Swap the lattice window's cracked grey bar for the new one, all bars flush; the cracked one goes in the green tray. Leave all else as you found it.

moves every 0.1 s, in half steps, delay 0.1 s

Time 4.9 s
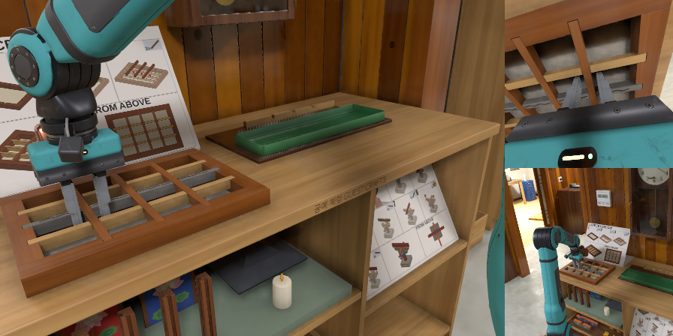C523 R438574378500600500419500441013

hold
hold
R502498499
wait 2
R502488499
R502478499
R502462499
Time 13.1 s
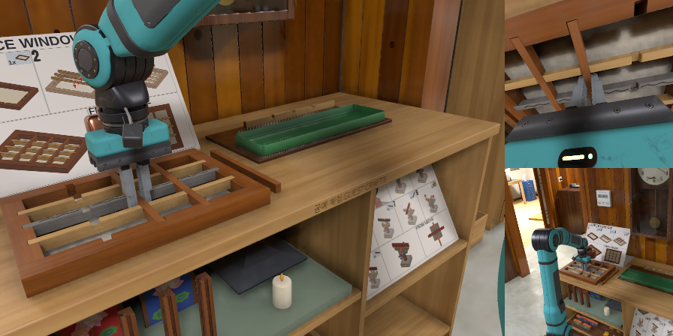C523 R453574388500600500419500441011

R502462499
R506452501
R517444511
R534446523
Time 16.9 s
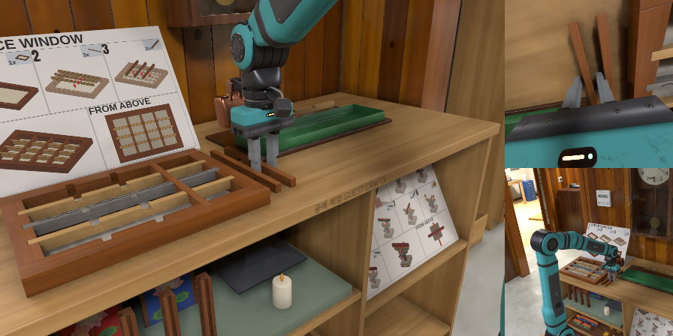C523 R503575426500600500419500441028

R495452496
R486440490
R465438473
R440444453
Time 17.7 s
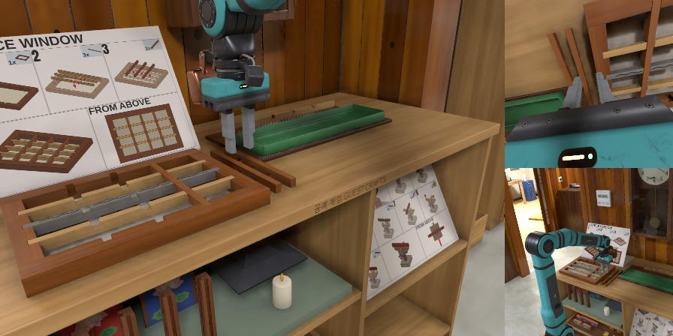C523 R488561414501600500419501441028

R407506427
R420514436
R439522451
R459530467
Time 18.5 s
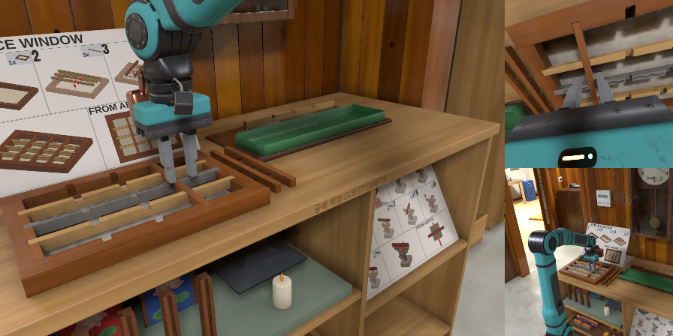C523 R468567399500600500419500441028

hold
R502508499
R502520499
R502530499
R503532498
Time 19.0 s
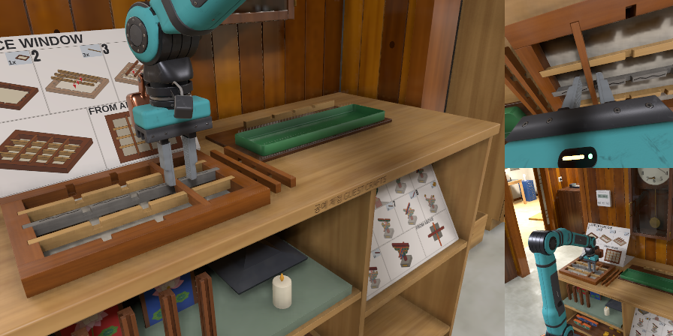C523 R468569399500600500419500441028

R503524498
R502518499
hold
hold
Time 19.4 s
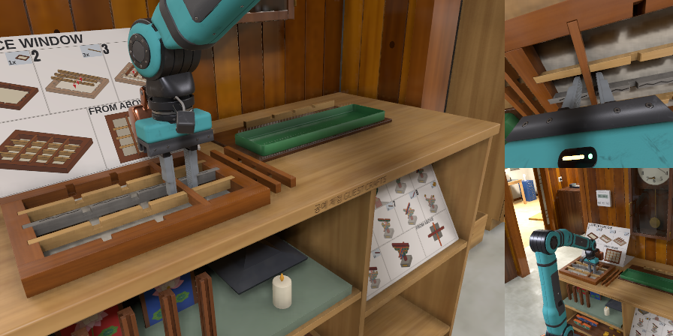C523 R468574399500600500419500441028

hold
hold
R502498499500500500472
hold
hold
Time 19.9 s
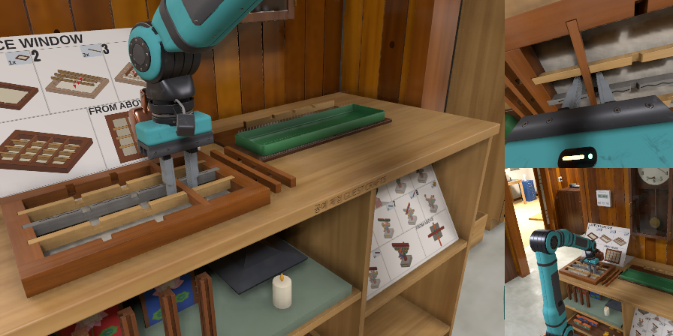C523 R468574399500600500419500441011

hold
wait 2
R502488499
R502478499
R502462499
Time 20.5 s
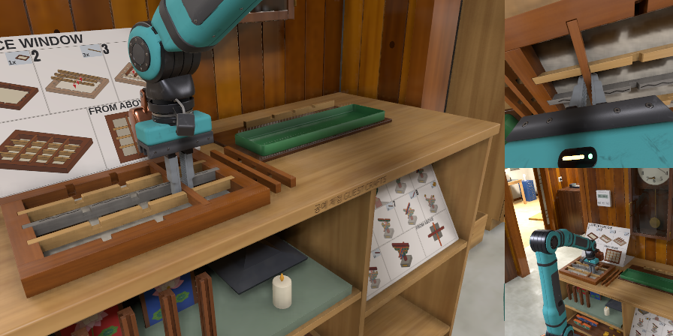C523 R468573399500600500419500441011

R504452499501502502500
R519444504501514502500
R541444511500526500500
R573456524500536500500
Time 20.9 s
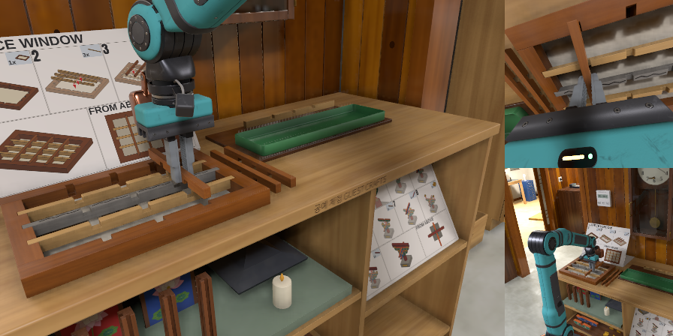C523 R472564401500600500414500449011

R597470535500540500500
R616484541500542500500
R624492543500542500500
R627496544502540499500
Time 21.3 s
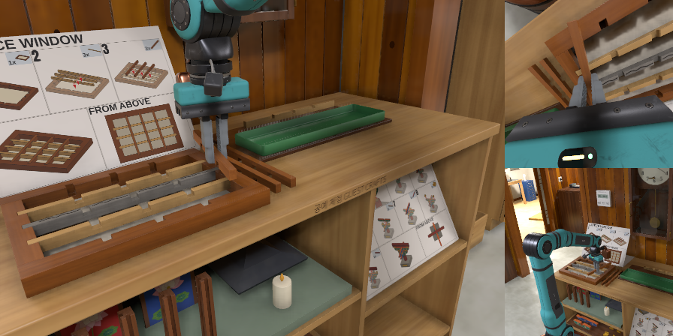C523 R491561408499600499404499471011

R627498544501540497500
R627498544501540497500
R628502545501540497500
R623516541501540497500
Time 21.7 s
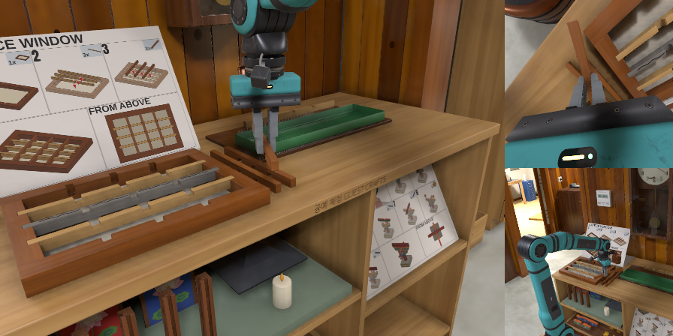C523 R509561414499600499400499492011

R613532538501540497500
R587550531501536497500
R562562522502532499500
R535560510502524499500
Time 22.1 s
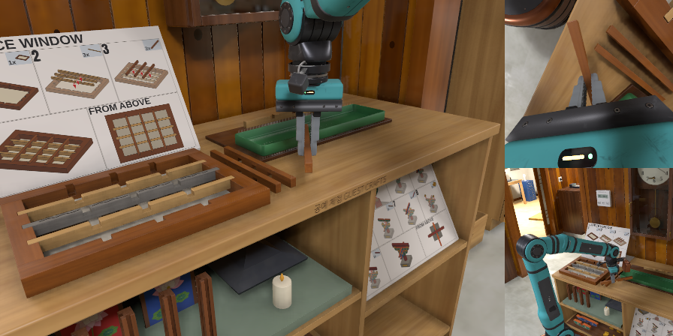C523 R525569420499600499401499514011

R518550505502516499500
R507536500
R503524501
hold
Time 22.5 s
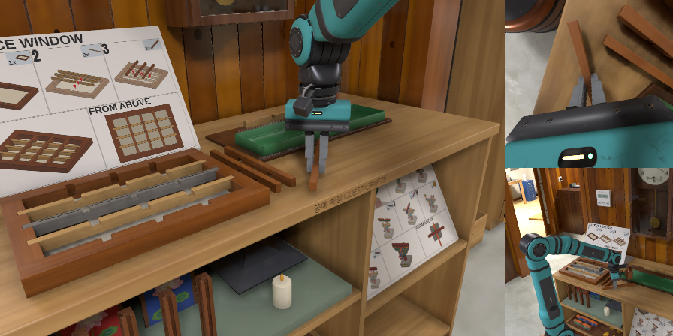C523 R527576421500600500402500521011

hold
R501500497
hold
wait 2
R499498498500500500517
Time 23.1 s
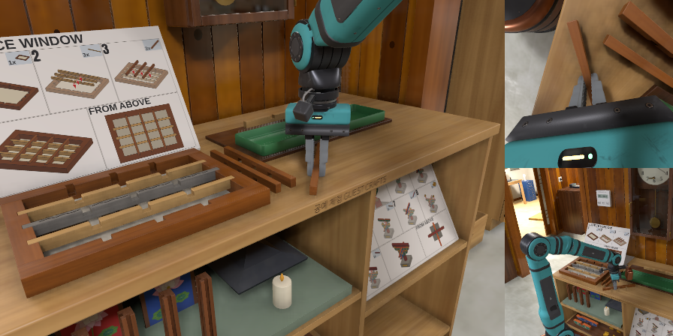C523 R527577421500600500402500521011

hold
hold
hold
R502492499
R502484499
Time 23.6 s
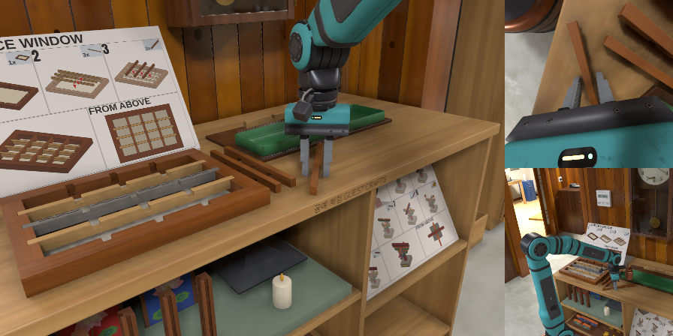C523 R527576421500600500402500521028

R502474499
R502464499
R493452497500506500500
R481438493500516500500
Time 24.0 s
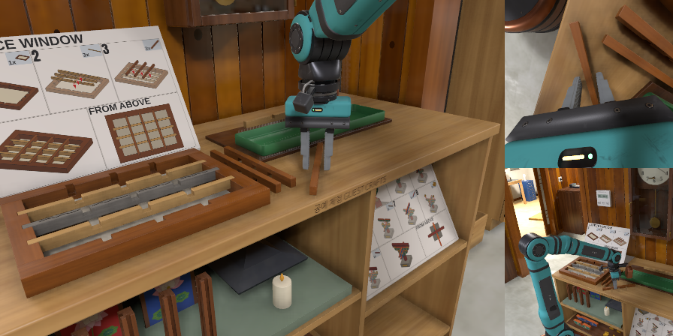C523 R527572421500600500402500521028

R456436484500524500500
R424444471500530500500
R394460462500530500500
R378478456500530500500
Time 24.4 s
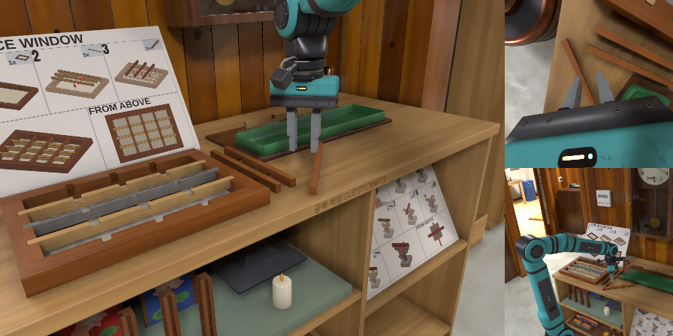C523 R514562416500600500408500538028

R369490454500530500500
R368498452498532501500
R367500451498532501500
R368500452499532503500
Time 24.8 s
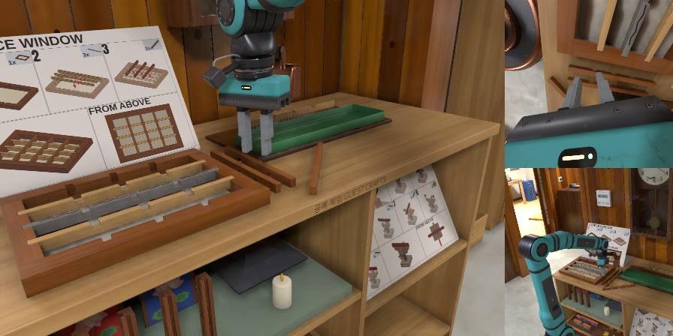C523 R494561409501600500415501553028

R368500452499532503500
R368498452499532503500
R368500452498530501500
R371502453498530501500
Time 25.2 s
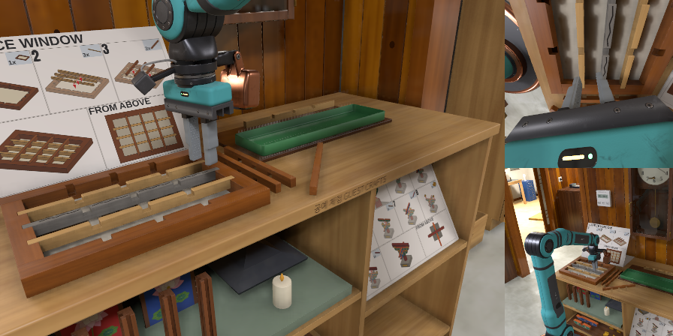C523 R469561401501600500428500569028

R379508455498530501500
R395514461499526503500
R418524470499522503500
R446530480499514503500
